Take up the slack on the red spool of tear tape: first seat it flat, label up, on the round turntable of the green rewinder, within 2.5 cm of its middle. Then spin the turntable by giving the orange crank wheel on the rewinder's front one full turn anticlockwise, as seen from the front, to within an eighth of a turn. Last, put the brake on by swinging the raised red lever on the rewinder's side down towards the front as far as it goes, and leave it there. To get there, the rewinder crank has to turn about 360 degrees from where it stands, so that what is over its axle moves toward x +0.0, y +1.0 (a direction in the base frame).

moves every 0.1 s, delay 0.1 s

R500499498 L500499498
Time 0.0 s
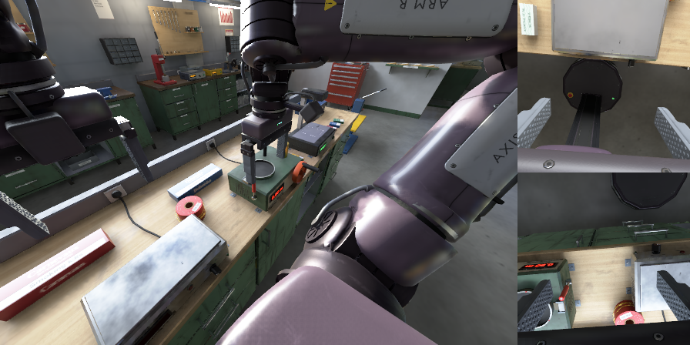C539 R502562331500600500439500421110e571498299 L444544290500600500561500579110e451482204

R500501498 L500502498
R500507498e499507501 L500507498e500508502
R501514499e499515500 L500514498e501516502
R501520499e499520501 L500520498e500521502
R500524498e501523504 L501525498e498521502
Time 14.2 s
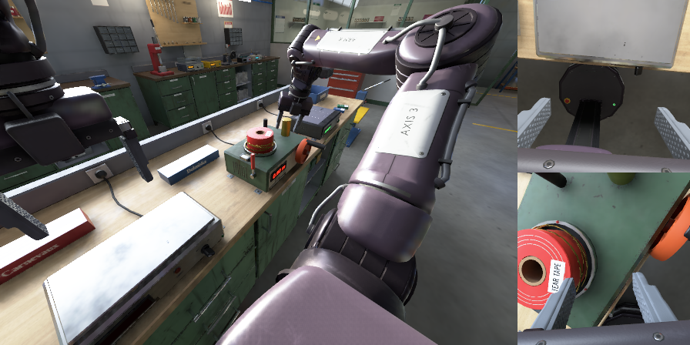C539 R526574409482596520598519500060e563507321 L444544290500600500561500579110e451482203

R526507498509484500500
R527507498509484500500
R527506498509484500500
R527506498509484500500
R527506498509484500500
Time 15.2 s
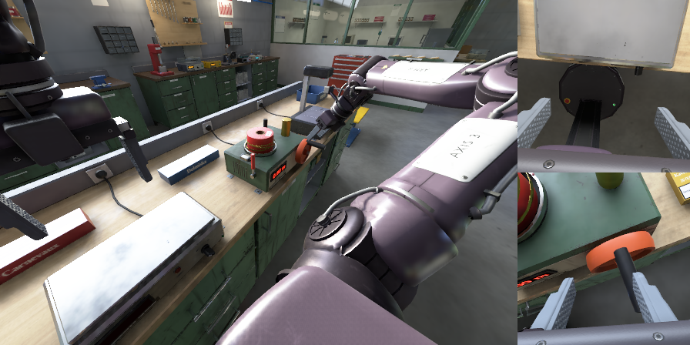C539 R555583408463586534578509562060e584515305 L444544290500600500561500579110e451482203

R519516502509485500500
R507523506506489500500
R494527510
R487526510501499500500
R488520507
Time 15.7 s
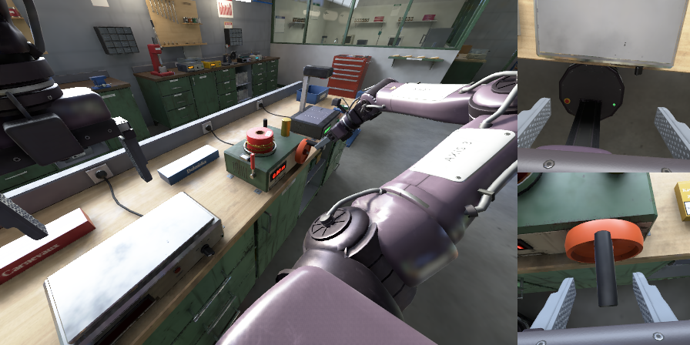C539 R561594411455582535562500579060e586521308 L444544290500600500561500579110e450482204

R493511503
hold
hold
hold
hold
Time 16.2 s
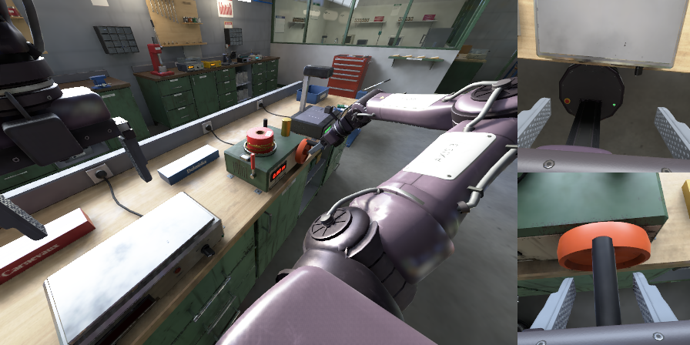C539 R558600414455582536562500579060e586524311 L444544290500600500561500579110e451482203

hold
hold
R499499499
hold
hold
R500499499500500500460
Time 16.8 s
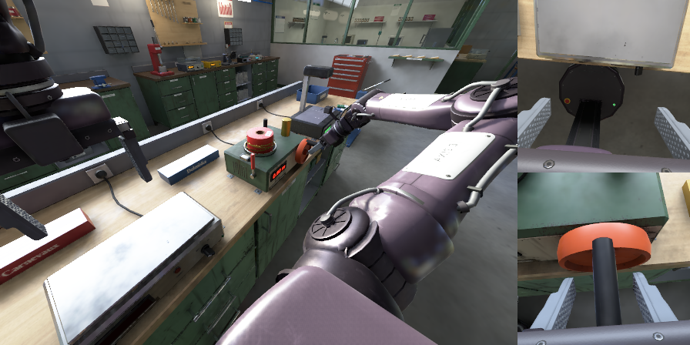C539 R558600414455582536562500579060e586524311 L444544290500600500561500579110e451482203

R500499499500500500460
R500499498500500500460
hold
hold
R500498499500500500468
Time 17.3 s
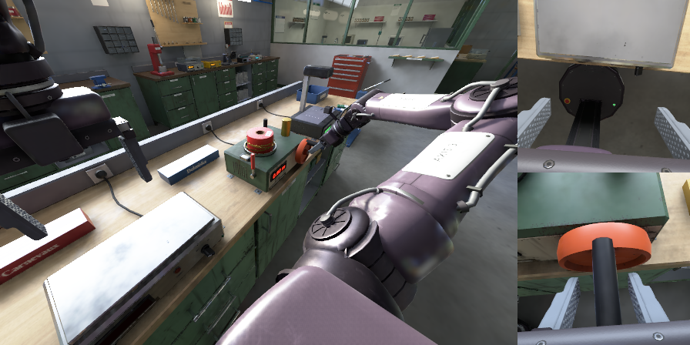C539 R558600414455582535562500579043e586524311 L444544290500600500561500579110e451482203

hold
R500499498
hold
R496500493500501500496
R490503485
R485509479500500501500
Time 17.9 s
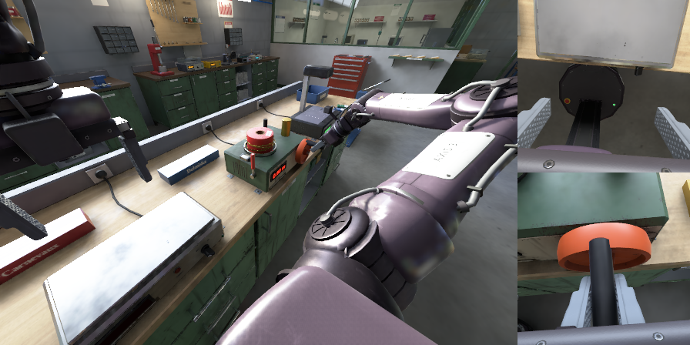C539 R557600413455582535562499579022e586523310 L444544290500600500561500579110e451482203

R484517477
R486523479499500501506
R490529484
R495532491e504515506
R501534499
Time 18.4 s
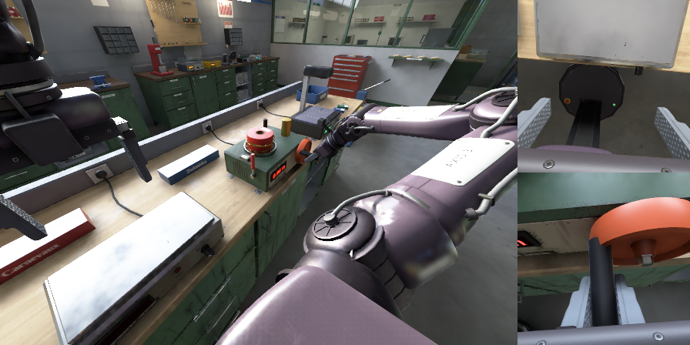C539 R551610405455582536561499579022e589525306 L444544290500600500561500579110e451482203

R507531507
R512527514
R517520521
R522510526
R524499528
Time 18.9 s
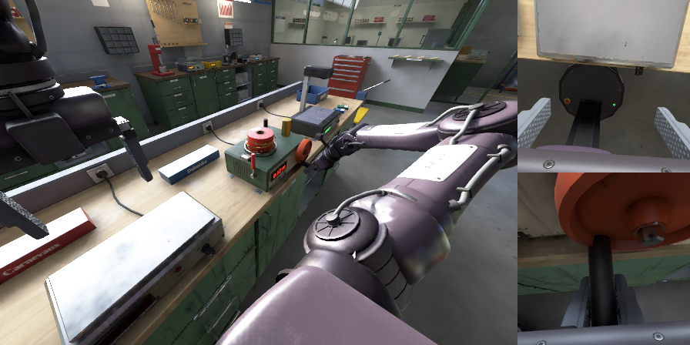C539 R554626409455582535561501579022e589533314 L444544291500600500561500579110e451482204

R523490527
R520480523
R516472517501501500500
R512468511
R507464505
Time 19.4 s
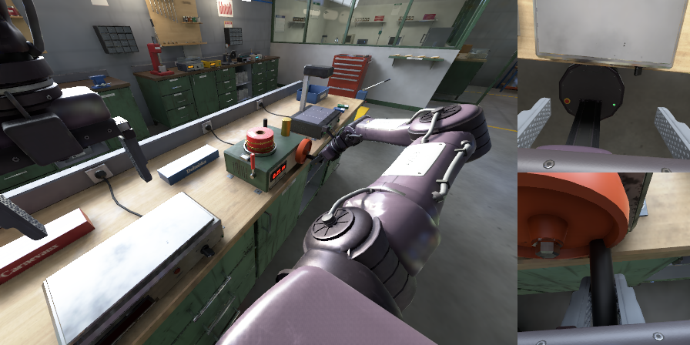C539 R564621422455582535561500579022e583536321 L444544290500600500561500579110e451482202

R501463497
R494465489
R487469480
R481476472e509490482
R477487468 L499499496
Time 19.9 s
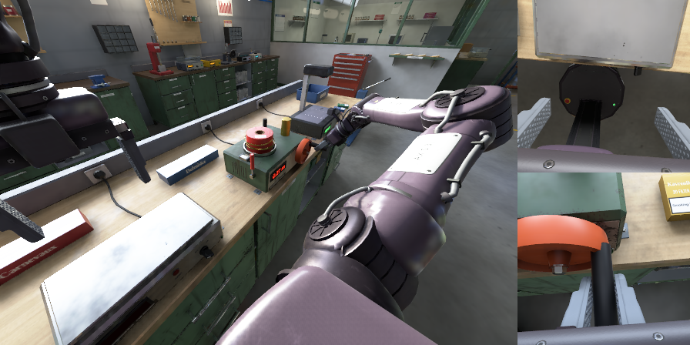C539 R565603422456582538562497578022e583527316 L443544289500600499561501579110e450482201

R478498470 L499499497
R486504482
R495505494
hold
L501500500
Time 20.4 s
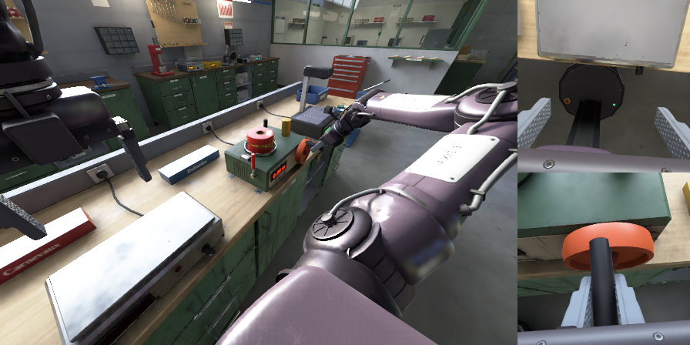C539 R558599413455582536562499579022e587525311 L444544291500600500561500579110e451482204

R500499499500500500500
hold
hold
hold
hold
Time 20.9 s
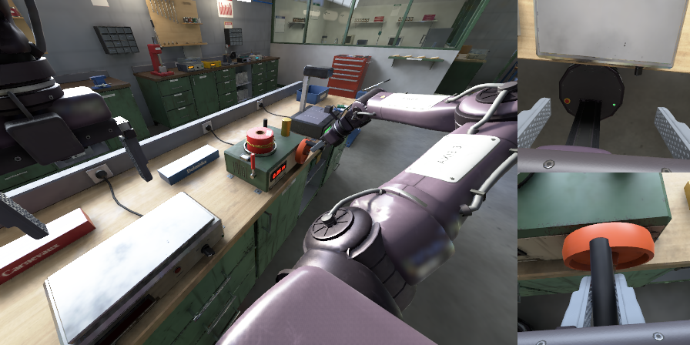C539 R557599413455582535561500579022e587524310 L444544290500600500561500579110e451482204

R500499498500500500500
hold
hold
hold
R500499499500500500522
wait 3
R500499498
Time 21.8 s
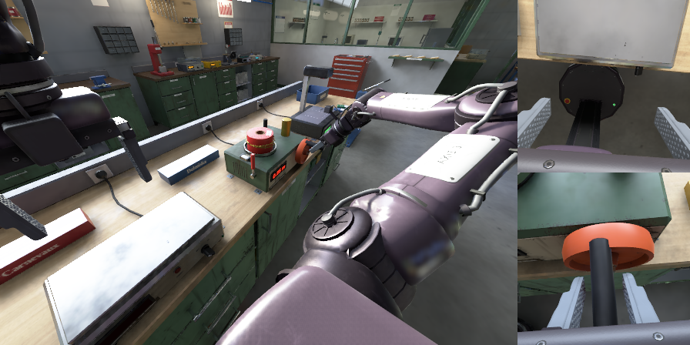C539 R557599413455582535561500579044e587524310 L444544290500600500561500579110e451482203

hold
R502496497
R506491495
R509482491
R511470484
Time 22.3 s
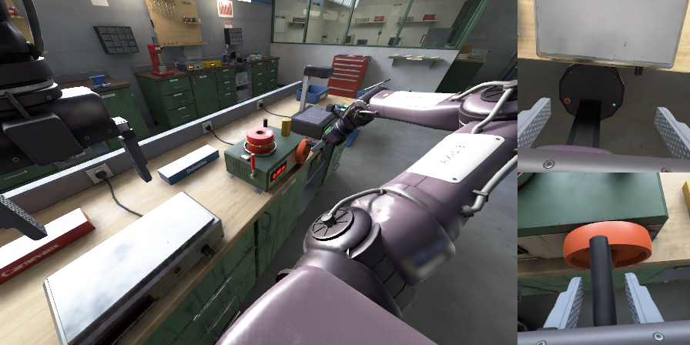C539 R559597411455582535561500579044e587524309 L444544290500600500561500579110e451482203

R503466480500501499500
R481474481498501498500
R460485484497500497500
R451491486497499496500
R451492486497499496500
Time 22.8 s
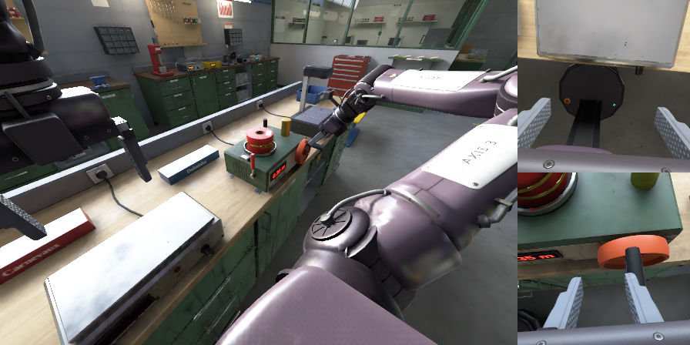C539 R549584403458584533562500578044e586516301 L443544290500600500561500579110e451482204

R452492485497500497500
R452491485498500497500
R452490485498500497500
R451491485497500497500
R451492485497500497500
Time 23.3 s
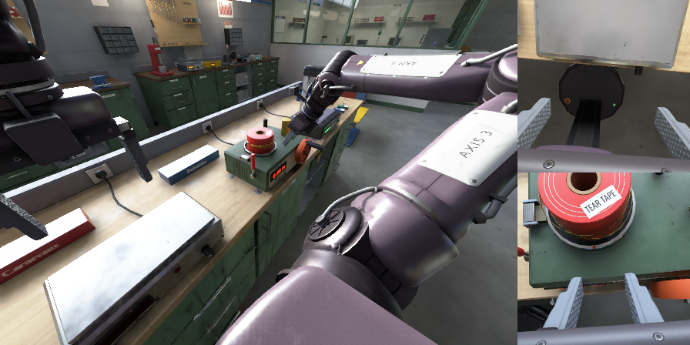C539 R522580396464589529562500578044e581511305 L444544290500600500561500579110e451482204

R452492486498500497500 L500500499
R452492485498500497500
R452493485497500497500
R454495485497499497500
R459499487498499497500
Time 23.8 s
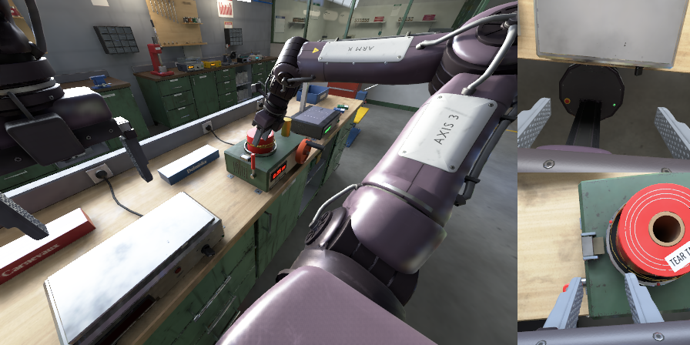C539 R496576389470592524562500578044e570506314 L444544290500600500561500579110e451482203

R471504490498500498500
R483507493498500499500
R493504497
hold
hold
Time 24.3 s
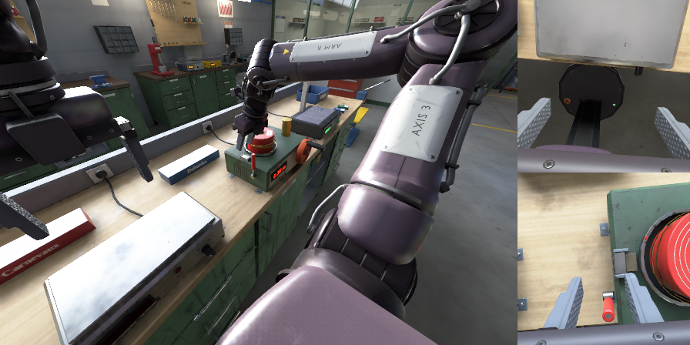C539 R484579385473594521562500579044e561504320 L444544290500600500561500579110e452482203

hold
hold
R500506498500500500460
R500513498500500500460
R501516498500500500460
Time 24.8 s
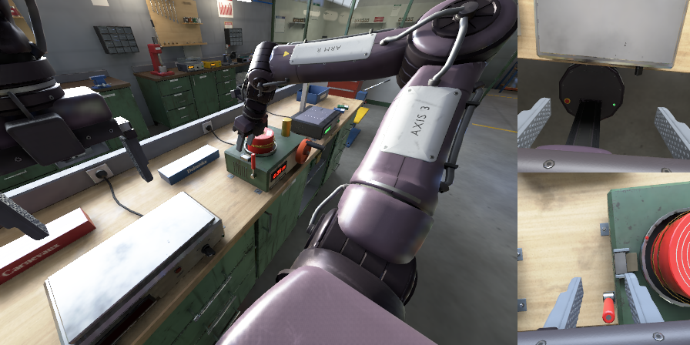C539 R484581385473594521562500579044e561504320 L444544290500600500561500579110e451482203

R501517498
R500517497
R502516497501500500469
R507510493
R513504488
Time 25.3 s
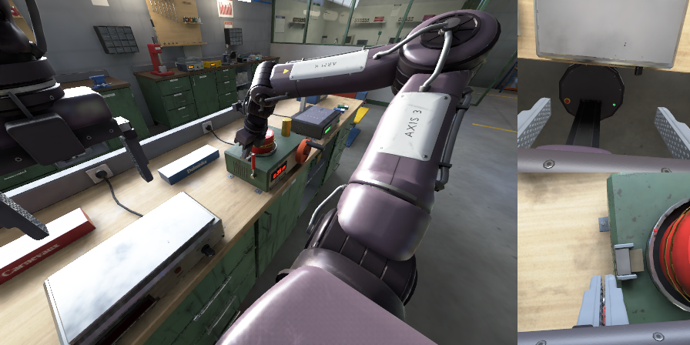C539 R485590384473594521562500579000e562508323 L444544290500600500561500579110e451482203

R517500485
R519499484
R518500484
R518501485
R517503485
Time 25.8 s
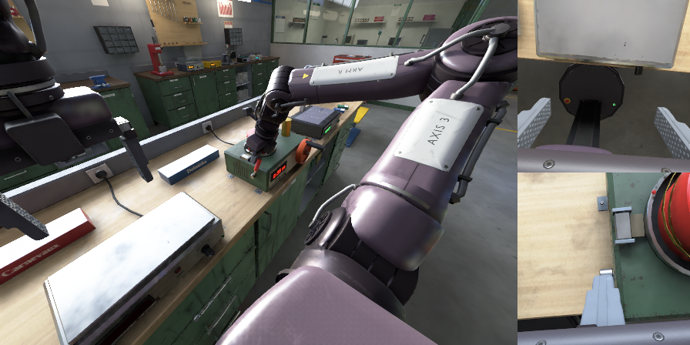C539 R493591378473594522562500579000e571509317 L444544290500600500561500579110e451482203

R517505485
R517506486
R515507488499500499500
R512507492
R509506495
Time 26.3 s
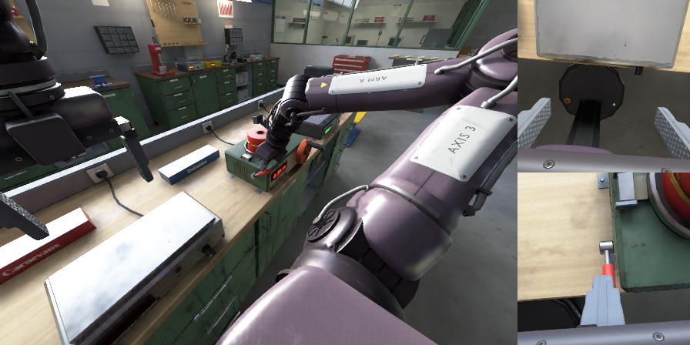C539 R501595371472594521561500579000e578511310 L444544290500600500561500579110e452482204

R505503498
hold
hold
hold
R503494501500501498540
R501484502500501498540
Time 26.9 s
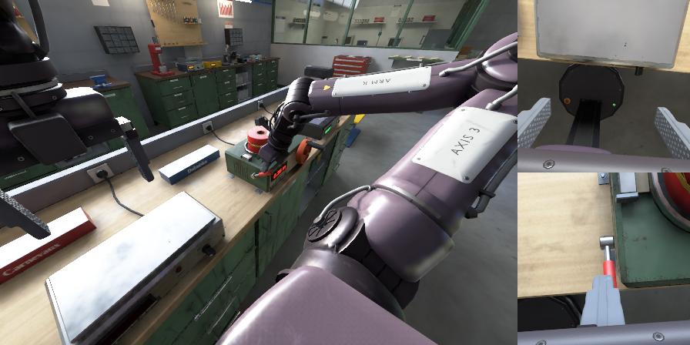C539 R502595371472594521561501579000e579511309 L444545291500600500561500579110e452482204

R500470502500500499540
R499461499500500500540e500497496
R501456496500500500540e504502496
R505455494500500500540e505504497
R507456493500500500540e502498494 L501499499
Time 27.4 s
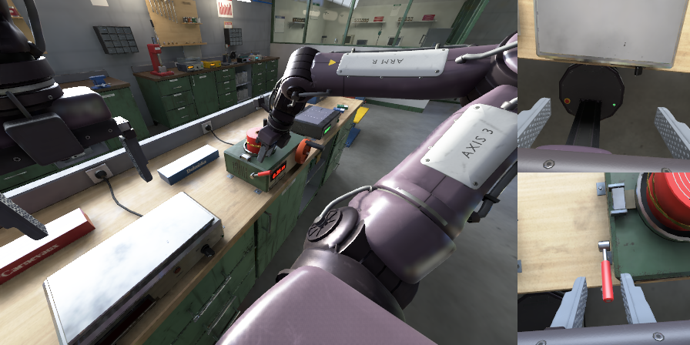C539 R502579371473594521562500579042e579509306 L444544290500600500561500579110e451482203

R507460493500500500540e498491491
R505470495500500500539
R503479496 L500500498
R502489497 L499500498
hold
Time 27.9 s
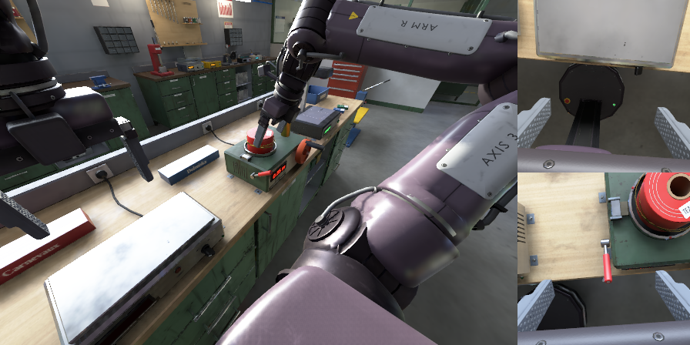C539 R505561369473594521562500579110e579507302 L444544290500600500561500579110e451482204

hold
R500499499
hold
hold
hold
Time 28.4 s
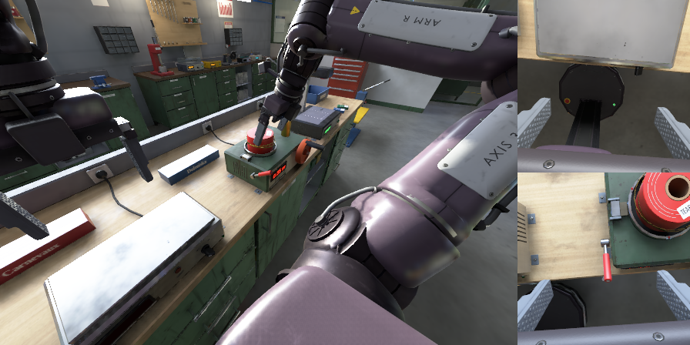C539 R505560368473594521562500579110e579506301 L444545290500600500561500579110e451482204

hold
hold
hold
hold
hold
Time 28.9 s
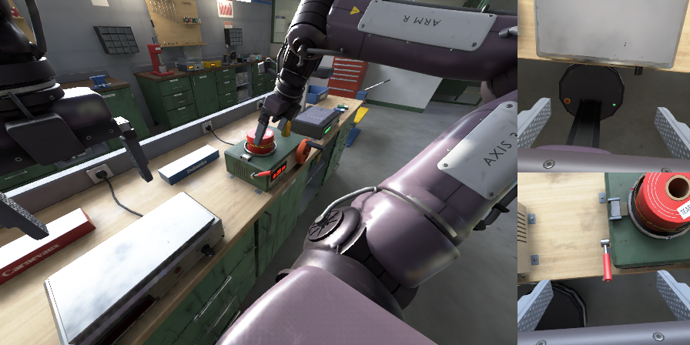C539 R505560368473594521562500579110e579506301 L444544290500600500561500579110e451482204

done
